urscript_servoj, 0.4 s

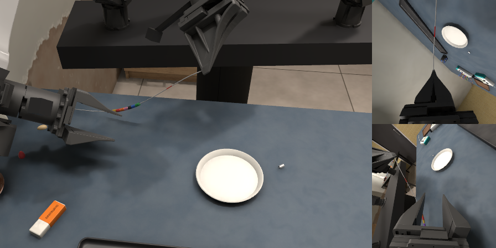R joints -18 54 76 88 38 97, 464 -265 86, -12 87 -48, 65 -30 -70, 42. L joints 63 36 76 40 153 106, 418 -104 173, 89 22 -40, -45 60 -66, 0. Camera 913 -154 525, -72 3 -70, 3 100 1
servoj([-0.3221, 0.9413, 1.3334, 1.5443, 0.6682, 1.6963]) # right
rq_move(113) # right
servoj([1.0951, 0.6328, 1.3292, 0.7006, 2.6754, 1.8448]) # left
rq_move(255) # left

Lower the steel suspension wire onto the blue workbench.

sync()
